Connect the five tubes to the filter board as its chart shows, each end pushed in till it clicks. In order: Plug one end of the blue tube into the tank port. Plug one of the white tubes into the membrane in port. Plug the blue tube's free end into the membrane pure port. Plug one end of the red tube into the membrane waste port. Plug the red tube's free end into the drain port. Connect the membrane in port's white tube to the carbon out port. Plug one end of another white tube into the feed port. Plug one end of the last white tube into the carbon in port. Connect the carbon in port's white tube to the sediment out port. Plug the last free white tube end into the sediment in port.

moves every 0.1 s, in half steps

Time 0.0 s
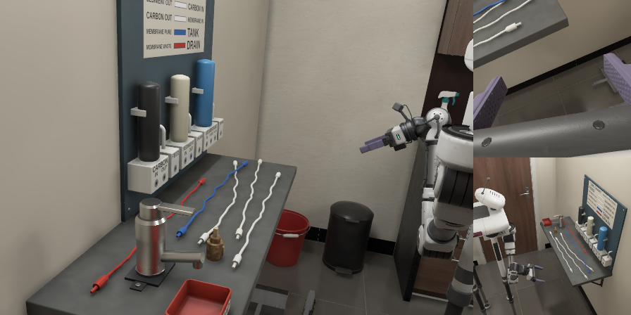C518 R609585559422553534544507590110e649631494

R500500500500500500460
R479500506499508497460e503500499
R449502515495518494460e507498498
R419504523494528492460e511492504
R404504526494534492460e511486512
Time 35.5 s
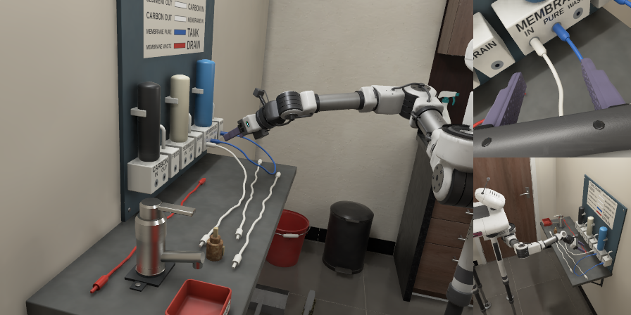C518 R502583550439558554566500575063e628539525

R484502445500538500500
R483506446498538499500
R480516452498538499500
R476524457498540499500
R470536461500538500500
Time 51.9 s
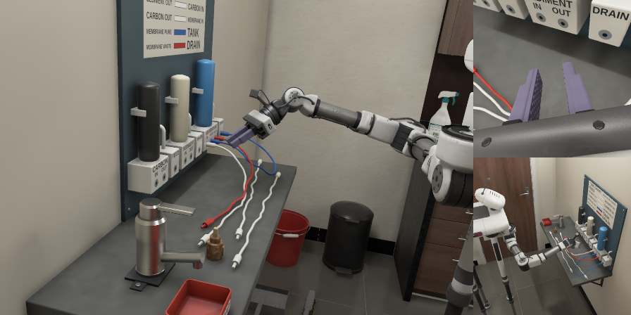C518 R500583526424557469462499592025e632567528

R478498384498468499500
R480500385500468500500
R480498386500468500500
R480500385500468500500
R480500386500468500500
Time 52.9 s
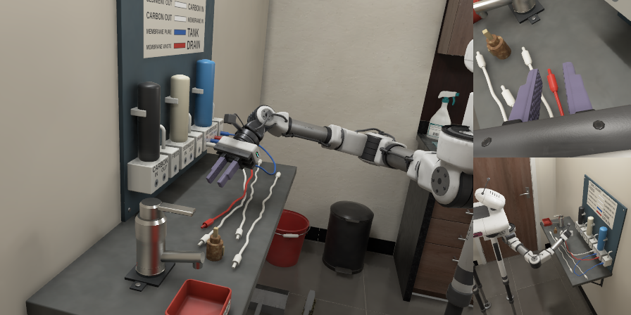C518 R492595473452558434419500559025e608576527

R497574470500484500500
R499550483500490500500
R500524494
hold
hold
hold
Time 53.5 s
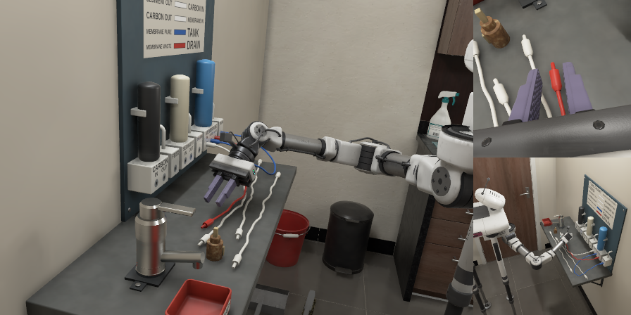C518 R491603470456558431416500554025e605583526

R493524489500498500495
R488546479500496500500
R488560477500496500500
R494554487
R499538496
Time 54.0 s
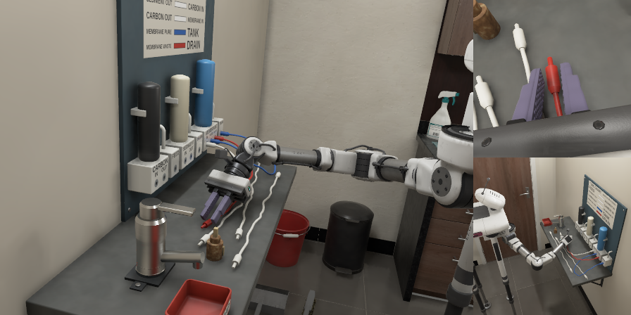C518 R490614466458558430414500552020e603588524

R500518500
hold
hold
R500502500500500500480
hold
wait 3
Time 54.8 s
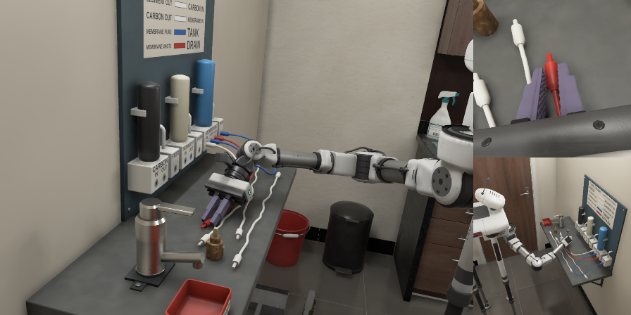C518 R490616466458557430414500552014e603589524

hold
hold
hold
R499468510500510500500e512468510
R502430520500522500500e526446517
R506400527500530500500
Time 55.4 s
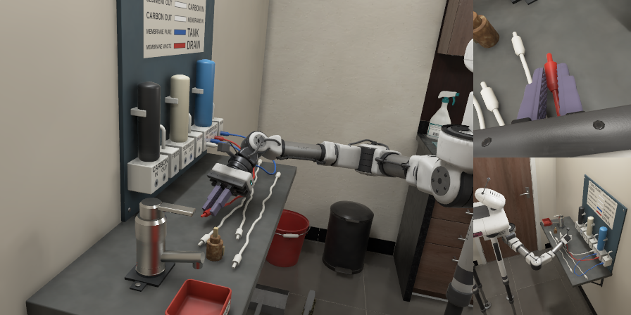C518 R490609468453557433418500558013e605584525

R506394527500532500500
R504394533500534500500
R506400542500536500500
R506418554500538500500
R503440568500538500500
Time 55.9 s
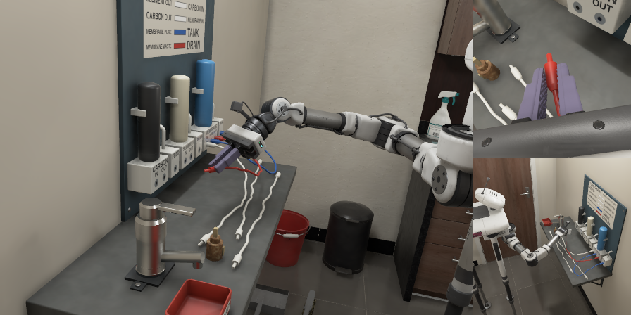C518 R491583480433558453442500582013e616564529

R504462579498540499500
R504476587500540500500
R508488588500540500500
R509496589500538500500
R511506590500540500500
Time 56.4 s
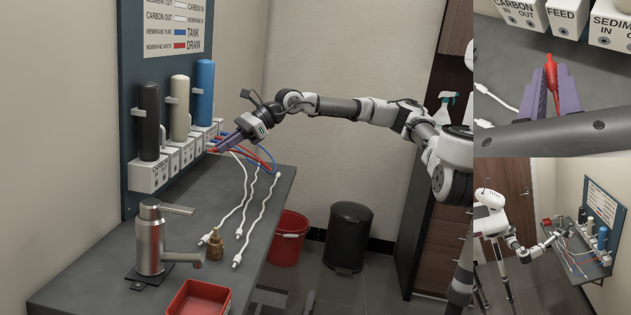C518 R492579502421557478473500596013e627552528

R513514592500540500500
R515516591500540500500
R515516591500540500500
R513518592500540500500
R509522591500538500500
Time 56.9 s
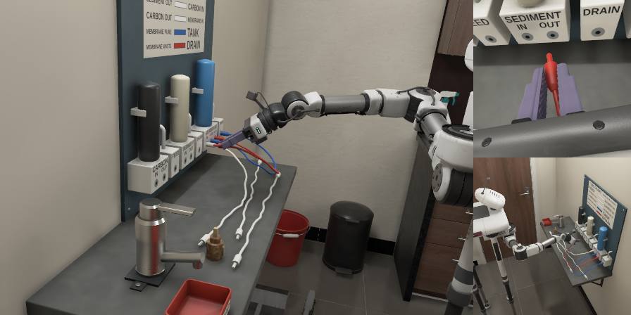C518 R496583526418557506508500600013e633542525

R495530580500534500500
R479536567501530498500
R466540548501522498500
R464538533500514500500
R478524516
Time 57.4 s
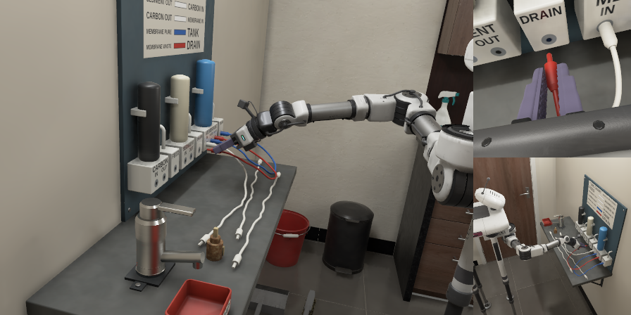C518 R489592539421558522527500596013e626544526

hold
R500498500
hold
R497500501
R486500504
R475500507
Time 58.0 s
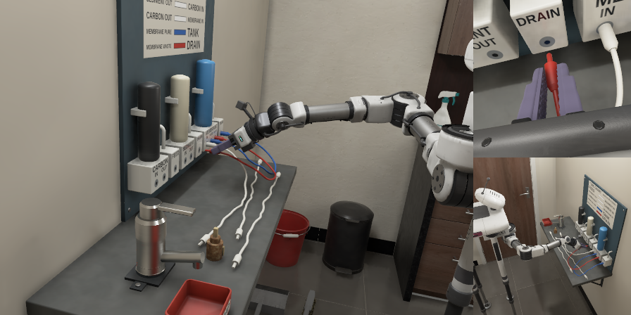C518 R489592539421558522527500596013e624546527

R473500506
R479500506
R484500505
R484500505
R479500506
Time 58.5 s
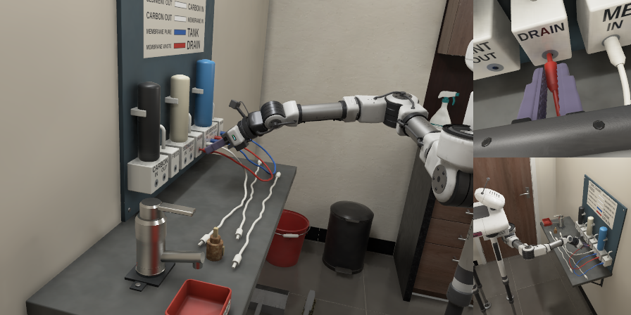C518 R484592540422558522527500596013e619546527

R475502507501500503500
R468502509
R461502511
R457502511502500507500
R452502512
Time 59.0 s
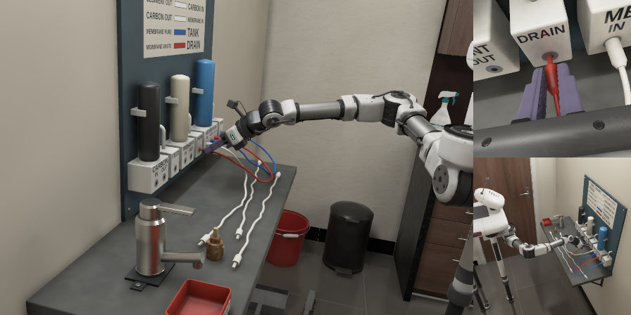C518 R483592541423560522527500596014e617546527

R455500511
hold
R467494506
R474490502
R494486498
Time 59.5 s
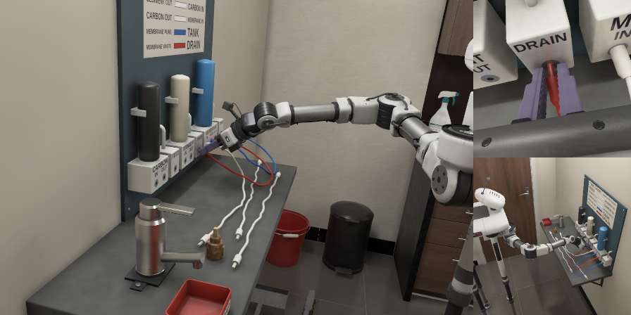C518 R480594542423559522528500596013e614548527

R509484497503498505500
R514484496
R509488497501500503500
hold
hold
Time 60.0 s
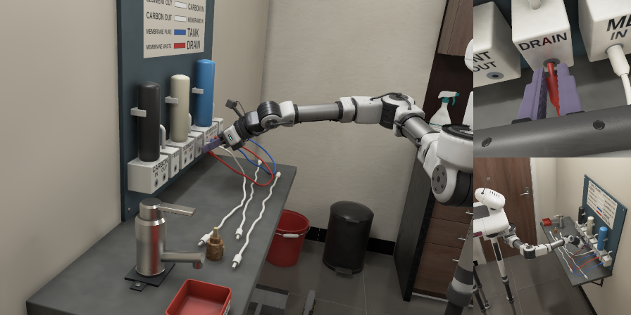C518 R481592541421557522527500596013e617547527

hold
hold
R502498501
hold
hold
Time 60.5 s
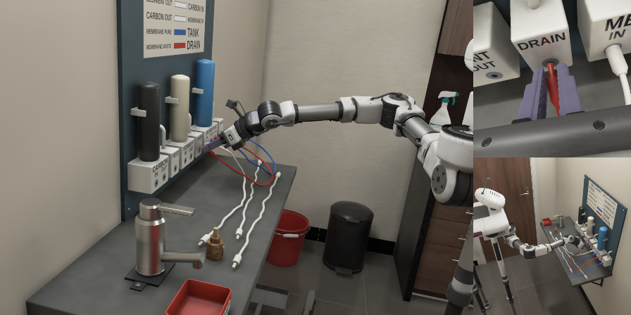C518 R481592541421557522527500596013e617547527

hold
R524512483497494495500e518486497
R544526461495488488500
R535540444495482482500
R506550435495478475500
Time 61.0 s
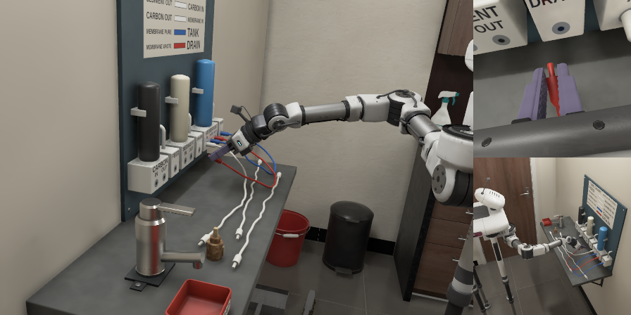C518 R488596535424563516521500598013e621545526

R483562434496474473500
R478568443496476473500
R480564464498480480500
R482554484498486487500
R490540497
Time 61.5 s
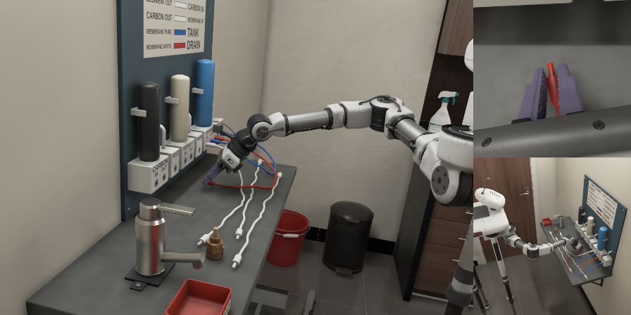C518 R483613524436577501502500600013e610549526

R496524501501498496510
R500510500501500498506
R500502500
hold
hold
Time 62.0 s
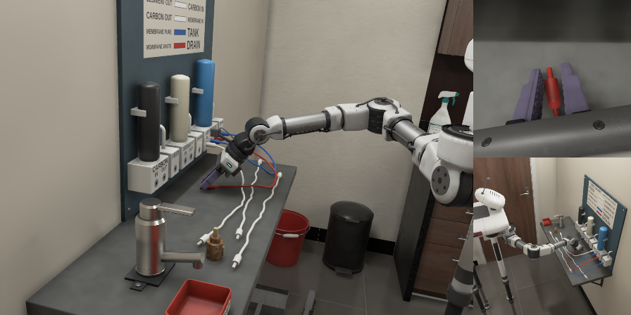C518 R483615524437578501501500600019e608551526

hold
R502500501501500504500
R508500502501500517500
R513500504501502530500
R518500504503502537500
